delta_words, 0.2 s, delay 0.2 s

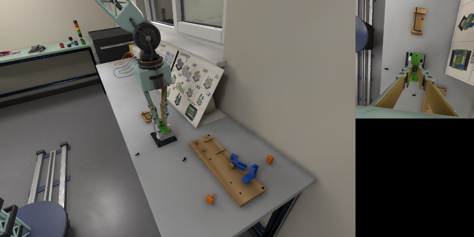R -113 447 630, 0 100 0, 89 0 45, 20. Base. Camera 557, -5 58 81, 100 8 0

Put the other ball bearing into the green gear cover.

R right 1 down 11 ccw 1 tipright 1 close 8 B500500500
